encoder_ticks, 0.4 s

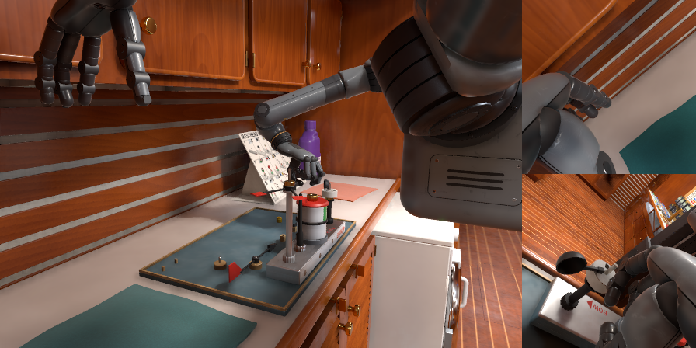R joints 83 72 -96 87 132 -106 -148, 458 -337 145, -15 12 -98, -98 10 16, 7, tips 17 30 107, 25 63 109, 6 44 75, -13 40 66. L joints 61 138 -39 141 114 -54 35, 428 335 397, 1 0 -100, -100 0 -1, 96, tips 17 13 122, 29 -106 123, 6 -107 125, -18 -107 121. Torso joints 762. Base. Camera 48 630 390, 49 -85 -20, -87 -50 -1
2994,2864,960,3043,3547,844,367,7,17,30,107,25,63,109,6,44,75,-13,40,66,2742,3623,1607,3652,3348,1437,2444,96,17,13,122,29,-106,123,6,-107,125,-18,-107,121,762,0,0,2048

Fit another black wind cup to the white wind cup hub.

2887,2741,988,2824,3614,912,374,7,17,30,107,25,63,109,6,44,74,-13,40,66,2741,3623,1605,3653,3347,1439,2444,96,17,13,122,29,-106,123,6,-107,125,-18,-107,121,763,0,0,2048
